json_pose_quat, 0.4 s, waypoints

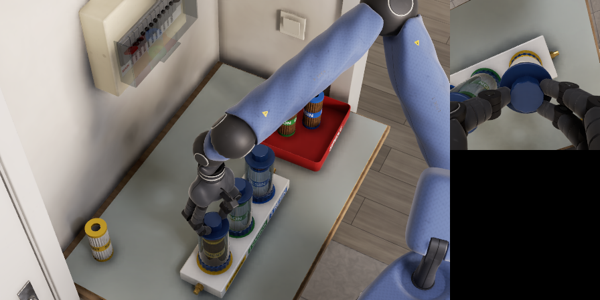R 514 182 1088, 1 0 -100, -3 100 0, 32, tips 0 -28 176, 15 28 178, -15 26 177. Camera -287 648 2472, 54 -34 -77, -55 -84 -1
{"arm": {"position": [0.514, 0.182, 1.088], "rotation": [0.006, -0.016, 1.000, 0.002], "gripper": 0.032, "thumb": [0.000, -0.028, 0.176], "index": [0.015, 0.028, 0.178], "middle": [-0.015, 0.026, 0.177]}}

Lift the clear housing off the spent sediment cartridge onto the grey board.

{"arm": {"position": [0.515, 0.184, 1.090], "rotation": [0.006, -0.408, 0.913, -0.002], "gripper": 0.017, "thumb": [0.000, -0.002, 0.165], "index": [0.015, 0.004, 0.170], "middle": [-0.015, 0.006, 0.170]}}
